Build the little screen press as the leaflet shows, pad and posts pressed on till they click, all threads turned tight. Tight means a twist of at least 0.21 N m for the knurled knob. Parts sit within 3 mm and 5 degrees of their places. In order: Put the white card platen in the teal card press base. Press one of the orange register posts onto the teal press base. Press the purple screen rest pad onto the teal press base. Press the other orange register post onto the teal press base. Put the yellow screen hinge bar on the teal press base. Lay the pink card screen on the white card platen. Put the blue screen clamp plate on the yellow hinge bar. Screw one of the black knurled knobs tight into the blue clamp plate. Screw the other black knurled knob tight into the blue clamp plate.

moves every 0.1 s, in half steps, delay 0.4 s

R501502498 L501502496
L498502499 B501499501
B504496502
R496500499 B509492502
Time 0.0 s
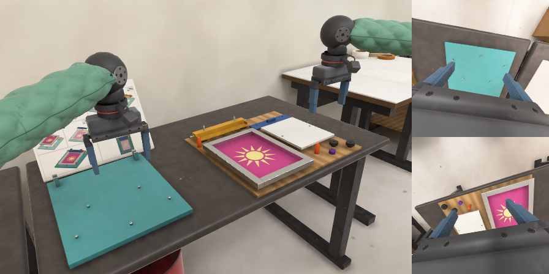C527 R586590463500600501412501452110e710549440 L444595398499600500412499452110e404555273

B515489502
B520487502
B523485502
B526484500
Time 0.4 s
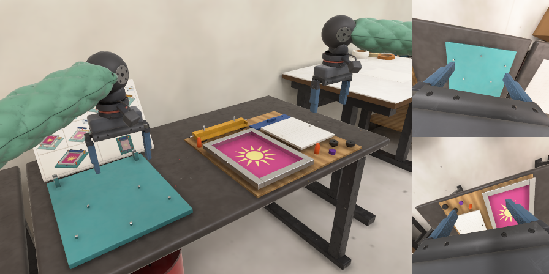C527 R586589463500600501412501452110e710550441 L445594399499600500412499452110e404555275

B530483498
B532481497
B532481498
B532482499
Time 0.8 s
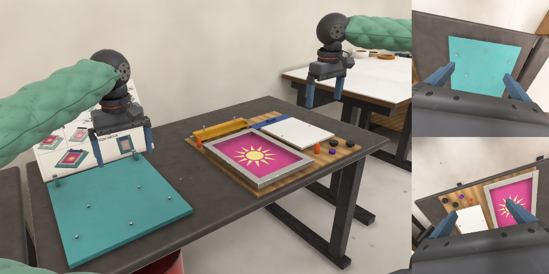C527 R585589473501600501413501451110e709550452 L444595407499600500413499451110e405555286

B531482499
B528483499
B524485500
B521487500
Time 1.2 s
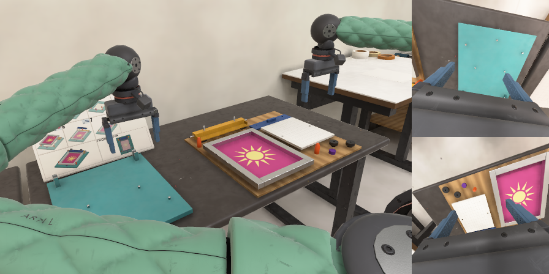C527 R587590491500600500412500452110e710551467 L446595426499600499412499452110e406555304

B516490500
B511493500
B507496500
hold
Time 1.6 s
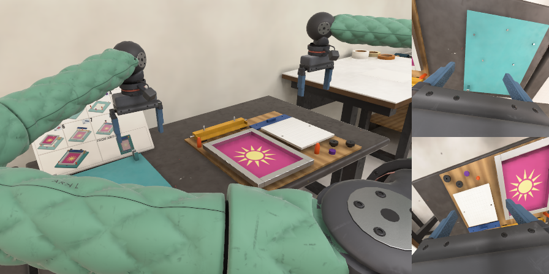C527 R587590504500600500412500452110e711551481 L446595439499600499412499452110e407555318

hold
hold
hold
hold
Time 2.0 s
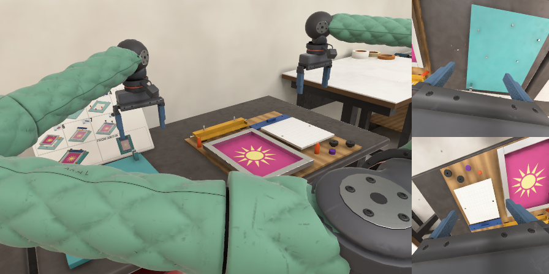C527 R588590509500600500412500452110e711551487 L447595444499600499412499452110e407555324

R507510511500486500500 L512500505500504500500
R511520520500472500500 L524504515500510500500
R517526525500466500500 L544510526500516500500
R517526529500464500500 L561514538500522500500
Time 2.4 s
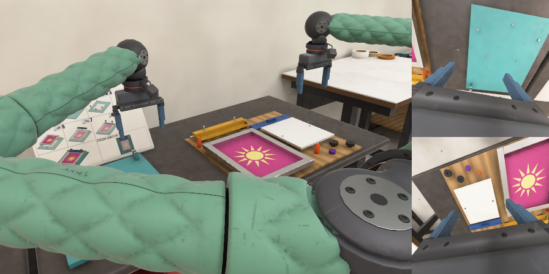C527 R587590509500600500412501452110e711551487 L446595444499600500412499452110e407555325

R517528529500464500500 L576518547500528500500e511504578
R515526527500464500500 L581522552500530500500e515502585
R515528527500462500500 L586522555500532500500e519506592
R515526527500462502500 L586522555502532500500e524510595
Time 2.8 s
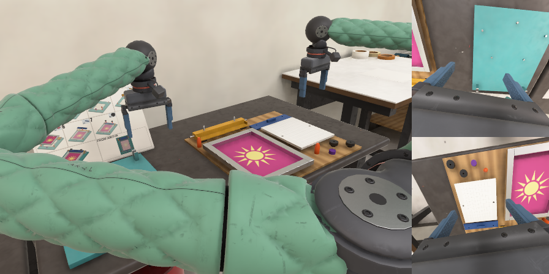C527 R590595513500600500424500435110e712554487 L453597448499600500408499460110e408556329

R515526527502464501500 L588522554502534500500e529512598
R515526527502464500500 L586522555500534500500e530512594
R513526528500462500500 L586522555500532500500e534514595
R513526528500464500500 L583522553502532500500e537516592
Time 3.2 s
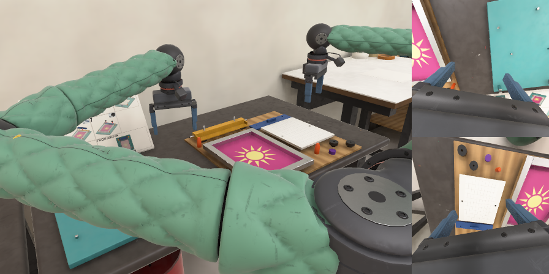C527 R593601520500600500445500417110e714557486 L471602459499600499402499482110e411556346

R513526528502464500500 L585524553502532500500e541514591
R513524526502464500500 L583522553500532500500
R515526525500464500500 L583522553500532498500
R515526525500464500500e497508503 L583522553501532498500
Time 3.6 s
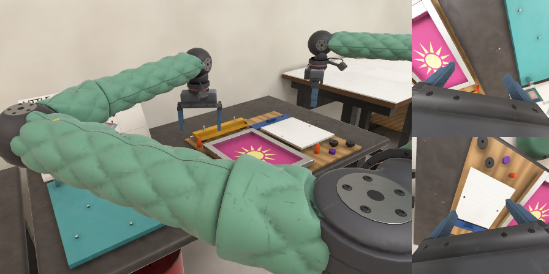C527 R597608526500600500470500405110e716560485 L490608471499600500400499507110e418557365

R515526525500462500500 L583522553502532500500
R515526527502462500500 L585522553502534500500e563514587
R515528527502464500500 L586524555500534500500
R513526526500464500500 L583522553502532500500
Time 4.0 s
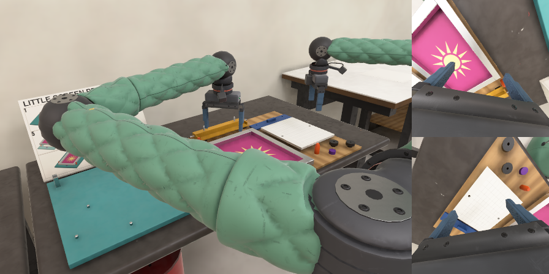C527 R600614533500600500497500400110e717563485 L508613483499600499405500531110e427560383

R513524528500464500500 L585522553502532500500
R513526526502464500500 L582520554502532500500e574516574
R512528522502466500500e487508507 L583520553502532500500
R508530516500470500500 L583522551502532500500
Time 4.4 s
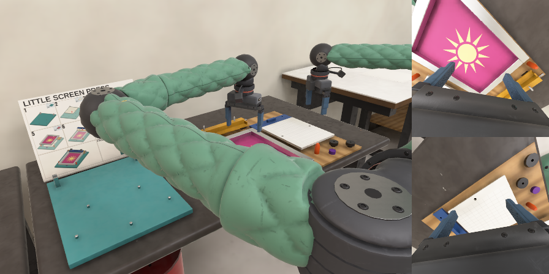C527 R604621539500600500525500403110e718565484 L527619495499600499416500554110e440562400

R505532511500482500500 L581526550500532500500
R504536507 L576532547500532500500
R502522501 L549534531502520500500
L524536513
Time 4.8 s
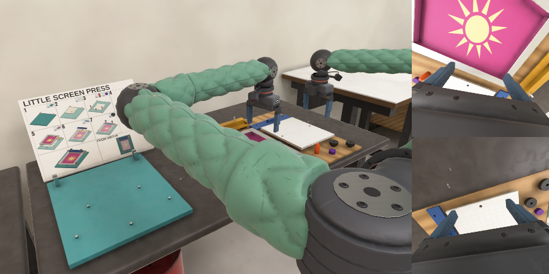C527 R606628545500600500550500413110e718567485 L546624507500600500431500573110e455564415

L507524502
L500506498502500500500
R500496498
L500496498
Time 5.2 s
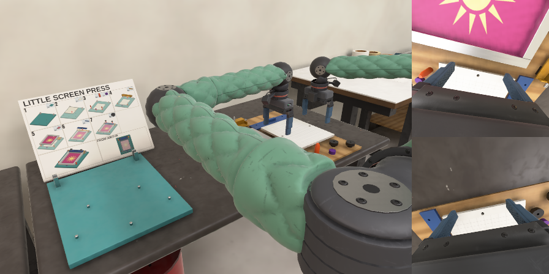C527 R607635546500600499554499416110e717569485 L560632516500600499446500584110e470569426

hold
hold
R499494496 L499494496
R497492497 L497492497
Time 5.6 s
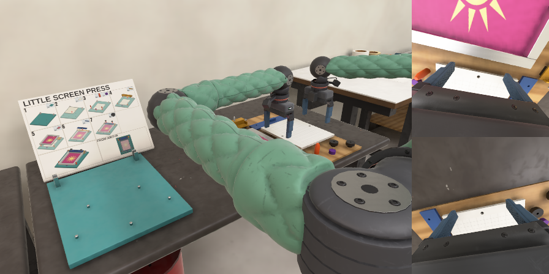C527 R607634546500600500554500416110e718569485 L560634516500600500446500584110e471572426

hold
hold
hold
hold
hold
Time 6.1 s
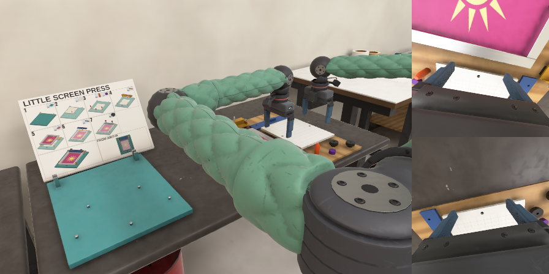C527 R607634546500600500554500416110e717569485 L560634516500600500446500584110e471571426

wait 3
R500516498 L502518500e515516509
R500536498500498502500 L503538503e519528512
R500542498 L502542501e517528510
R497534497 L502534500
R494516493 L504518501
R492500492 L507502502
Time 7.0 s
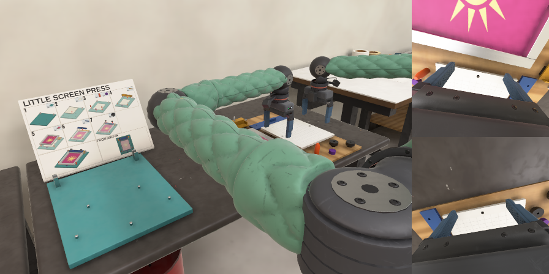C527 R607635546500600500554500416110e717569485 L560635516500600500446500584110e471572426

R489496490 L509496502
R492496492 L507496502
R492496492500500500500 L507496502
R492492492 L507492502500500498500
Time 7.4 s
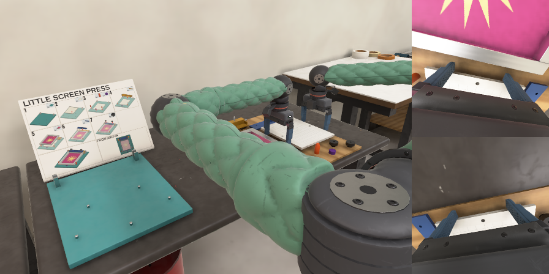C527 R606643546500600500555500416110e717572485 L561643517500600500446500584110e472576427

R492470492e487490507 L507470502
R485444489 L501446498501500498500
R462434472 L479434481
R435442454 L451442463
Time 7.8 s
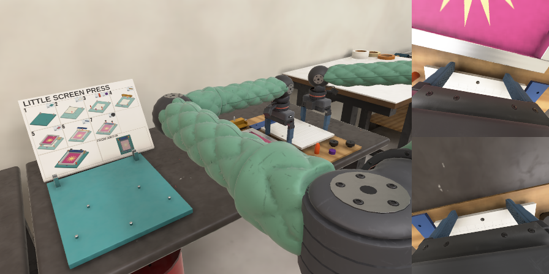C527 R606643545500600500554500416110e716572485 L562643517499600500446500584110e473576428

R412462444 L428462452e440492459
R400482437e432498534 L416482445e430498450
R397492433e426500533 L413492441e429506439
R399494435e424504534 L417494442e432510443
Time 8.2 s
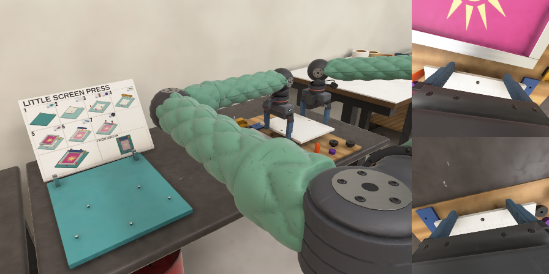C527 R603635544501600501554500416110e715569486 L559635516499600499446500584110e470571426

R401494434e419506531 L417492442e437508437
R399492433e415504530 L415492441e434506434
R396494429e410510529 L412494438
R394492432e403504526 L413494439
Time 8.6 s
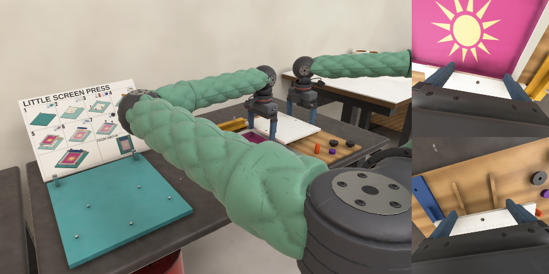C527 R585631533501600501554500416110e704567492 L540631505499600500446500584110e453568414

R399494433 L415494441500498498500
R399494435499496504500 L417494442e451506428
R399490433 L416490443e452502423
R398492431 L413492441e455506420
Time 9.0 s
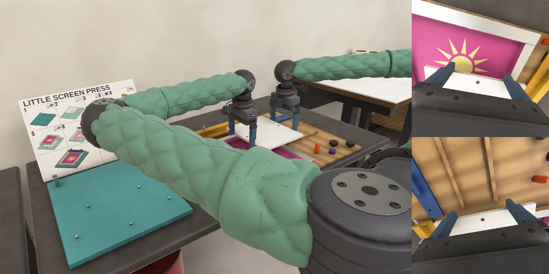C527 R565630521501600500554500416110e688567498 L520631492499600500446499584110e437568397

R398496431 L413496441e457512418
R396494431 L413494441e463508419
R396492431 L413494441e464508414
R399494433 L416494443e469510417
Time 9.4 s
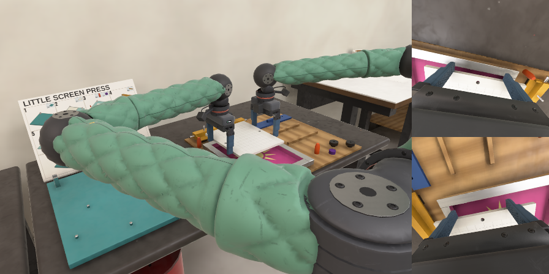C527 R544630509501600500554499416110e669565502 L500630480498600500446499584110e425568380

R399492433 L416492443e473508418
R398494431 L415492441e478504419
R401494432 L417494442501498496500e481508422
R403494434 L418494444e488506427
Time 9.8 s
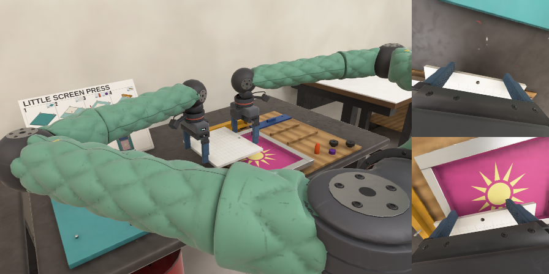C527 R524630496502600500554499416110e649565504 L479630468498600500446499584110e415568360

R401492436 L418492444
R401494434 L416492443
R401492432 L416492443
R402494432501498504500 L418494444e497504439
